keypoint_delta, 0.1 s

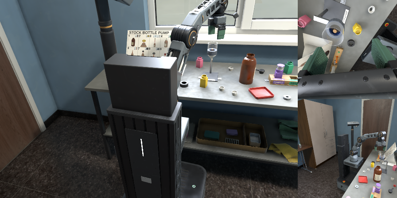R 351 383 1229, 0 100 -1, 23 -1 -97, 94. Base. Camera 682, -4 54 84, 100 7 0

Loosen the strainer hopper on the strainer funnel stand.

R494525525518499505484501500 B500500500
